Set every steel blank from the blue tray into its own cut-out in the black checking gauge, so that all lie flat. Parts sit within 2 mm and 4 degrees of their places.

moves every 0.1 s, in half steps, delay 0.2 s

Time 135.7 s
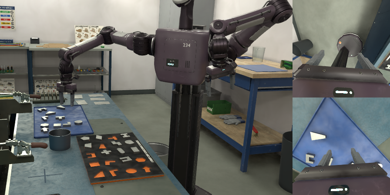C515 R389643723500600500590500457063e446543758 L587589617517596521409523466110e644497627

R457516570502514501500
R473522544
R490524520500504503500
R500514507
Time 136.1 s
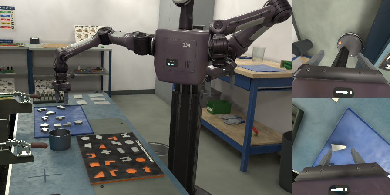C515 R378647740500600500584500446063e442544755 L587589617517596521409523466110e644497627

hold
R503498500500500500500
hold
R503500500
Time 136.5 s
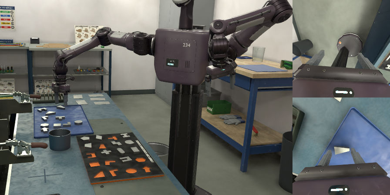C515 R377649741500600500584500446063e442544754 L588589617517596521409523466110e644497627

R503508500
R502516497
R501516498
R502514501500500500460
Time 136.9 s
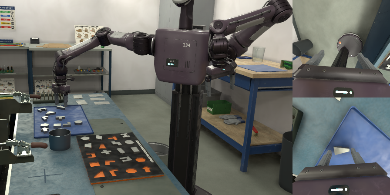C515 R377651741500600500584500446063e441545754 L587589617517596521409523466110e644497627

R503508502500500500460
R503502500500500500460
R503500500500500500460
R502500501500500500490
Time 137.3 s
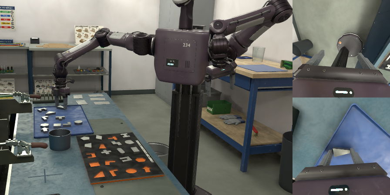C515 R377654741500600500584500446054e441545753 L587589617517596521409523466110e644497627

R502500501500500500490
R502500501500500500490
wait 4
R503482500
R505466496500498500500
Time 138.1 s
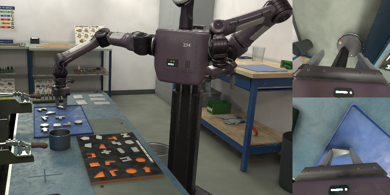C515 R377654741500600500584500446054e440546752 L588589617517596521409523466110e644497627

R516458477499488502500
R530456455499476502500e522486521
R538466438500468500500e513490512
R542480429501464498500e507496508
